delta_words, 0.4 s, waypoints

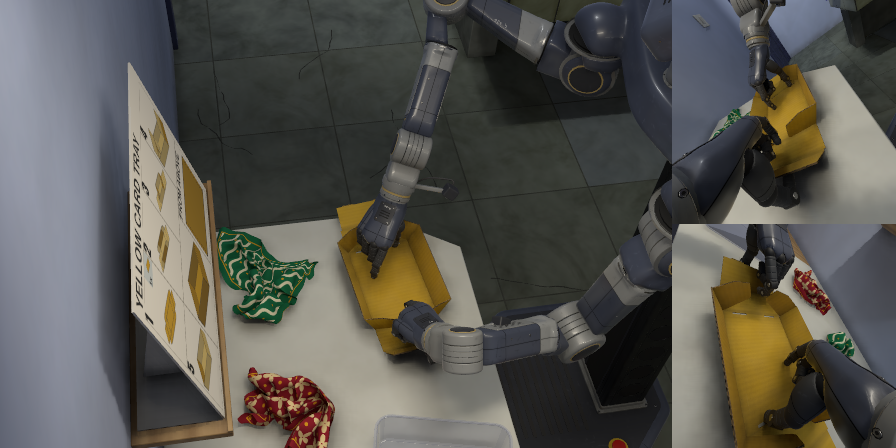R 115 1468 1068, 0 100 -1, -49 -1 -87, 51, tips 15 1 124, 15 91 125, 6 43 74, -10 40 66, -21 39 59. L 173 1457 872, -6 99 12, 43 14 -89, 29, tips 16 -17 107, 16 -77 108, 6 -44 74, -10 -40 66, -22 -39 60. Base. Camera 1484, 1 79 62, 100 -1 0

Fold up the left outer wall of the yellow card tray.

R left 1 down 21 away 3 tipaway 0 close 15t505522501i500495501m500500500r500500500l500500500 L left 2 down 1 near 1 tipaway 0 open 2t499503499i500500500m500500500r500500500l500500500 B500500500
